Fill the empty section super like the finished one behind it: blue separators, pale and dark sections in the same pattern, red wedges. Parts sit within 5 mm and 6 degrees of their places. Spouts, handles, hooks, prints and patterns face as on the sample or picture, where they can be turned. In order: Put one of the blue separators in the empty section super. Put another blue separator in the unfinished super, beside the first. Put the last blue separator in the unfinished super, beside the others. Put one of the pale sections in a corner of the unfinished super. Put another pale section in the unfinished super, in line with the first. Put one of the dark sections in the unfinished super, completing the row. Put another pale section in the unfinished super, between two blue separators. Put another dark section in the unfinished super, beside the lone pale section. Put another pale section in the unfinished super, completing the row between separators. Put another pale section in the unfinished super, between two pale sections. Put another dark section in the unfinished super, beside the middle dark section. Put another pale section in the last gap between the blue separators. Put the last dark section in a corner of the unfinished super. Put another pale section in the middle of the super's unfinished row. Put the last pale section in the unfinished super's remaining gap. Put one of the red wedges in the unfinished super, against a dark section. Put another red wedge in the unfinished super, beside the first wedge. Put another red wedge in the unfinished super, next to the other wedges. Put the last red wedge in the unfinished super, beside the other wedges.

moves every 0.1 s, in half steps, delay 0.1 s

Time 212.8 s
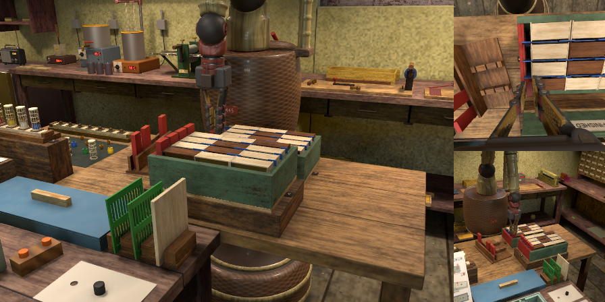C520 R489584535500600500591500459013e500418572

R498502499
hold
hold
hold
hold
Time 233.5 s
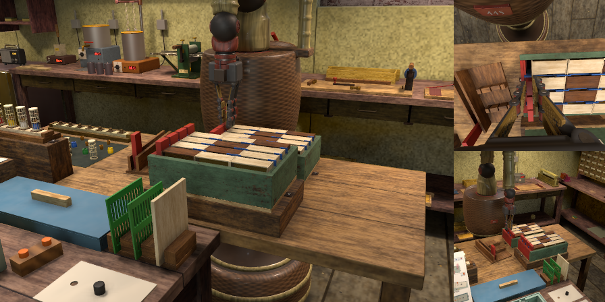C520 R497584553500600499591500459013e504414579

hold
R499494502
hold
hold
hold
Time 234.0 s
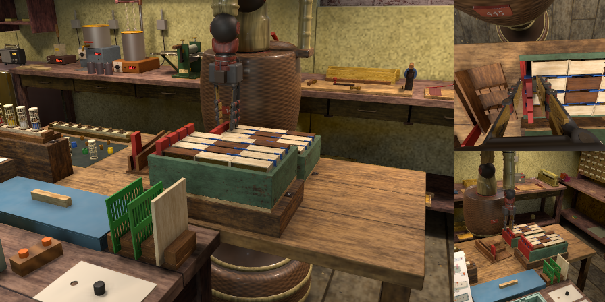C520 R497585554500600499591500459034e504415578

hold
R499482502e504492512
R499466502e508480526
R499458502e510474531
R499464504502500501500e508478524
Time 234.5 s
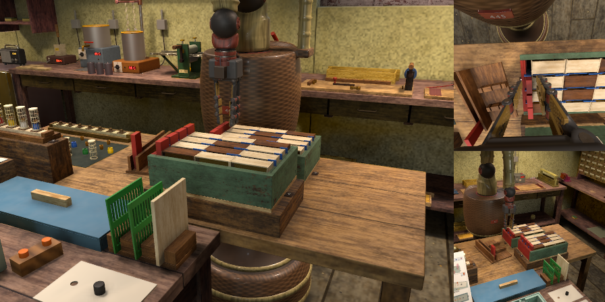C520 R497581553500600499591500459034e505412582

R497478501
R498490499
hold
R499498502500500500466
hold
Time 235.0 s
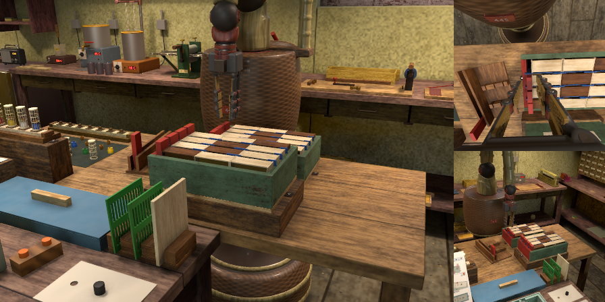C520 R497577553499600500591500458034e506409585

hold
hold
hold
hold
hold
